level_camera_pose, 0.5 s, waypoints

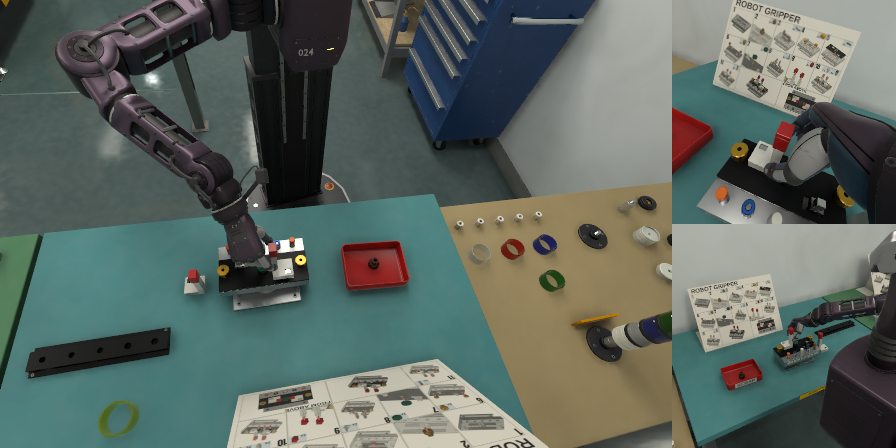R -63 616 288, 46 88 4, 17 -4 -98, 21, tips 14 15 104, 13 59 105, 6 37 55, -9 36 49, -19 35 43. Base. Camera 749, 9 85 52, 99 -10 0
R484654322546588504517496402021t500500500i500500500m500500500r500500500l500500500 B500500500

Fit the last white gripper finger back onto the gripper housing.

R470646319546588505517497401026t499498500i499506501m499499508r500498506l501498506
